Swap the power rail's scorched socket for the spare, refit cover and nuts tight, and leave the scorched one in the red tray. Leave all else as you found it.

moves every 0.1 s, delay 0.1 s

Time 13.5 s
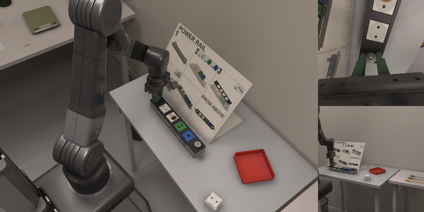C552 R501736444500600500447500415022e463602405

R500499498500447500500
R500499498500447500500
R500499499501447500500
R500499499501448500500
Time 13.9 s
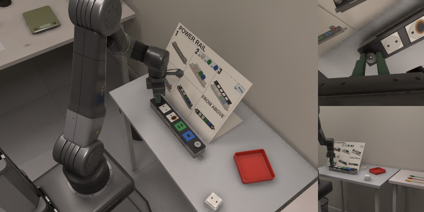C552 R501736444500600500523500403022e463602405

R500499499501458500500
R500499499501470500514
R500499499501483500500
R500499499500492500500
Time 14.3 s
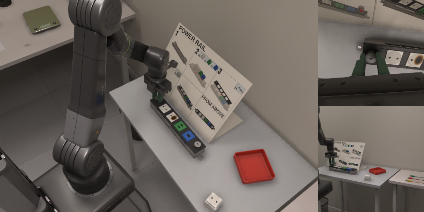C552 R501736443500600500576500435022e463601405

hold
hold
hold
hold
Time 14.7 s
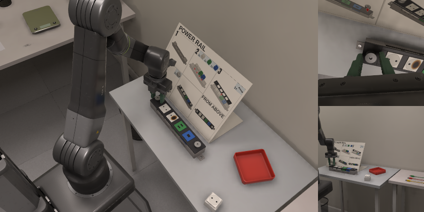C552 R501735443500600500580500440036e463601405

hold
R500500500501508500500
R500500500501518500500
R500500499500533500500
R500499499500546500500
